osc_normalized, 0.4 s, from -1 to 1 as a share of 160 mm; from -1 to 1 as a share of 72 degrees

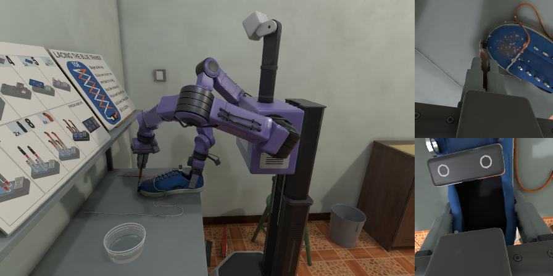R 349 -45 44, 28 3 -96, 8 -100 -1, 73. L 561 17 157, 23 -15 -96, -87 -47 -13, 9. Base. Camera 321 885 567, -4 -95 -31, -100 4 2

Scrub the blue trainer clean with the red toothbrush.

[0.000, 0.000, 0.000, 0.000, 0.000, 0.000, -0.34, -0.092, 0.122, 0.000, -0.071, 0.080, 0.358, 1.00, 0.000, 0.000, 0.000]
